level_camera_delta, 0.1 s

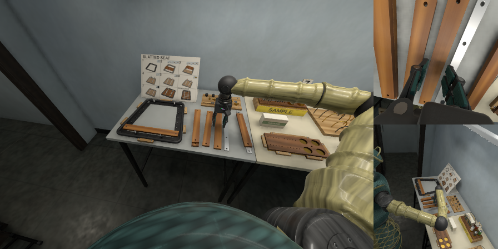R 186 543 563, 0 100 0, 98 0 -18, 43. Base. Head -18 45. Camera 593, 0 71 71, 100 0 0

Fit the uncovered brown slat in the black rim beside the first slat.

R499515500500500500501 B500500500 E501500
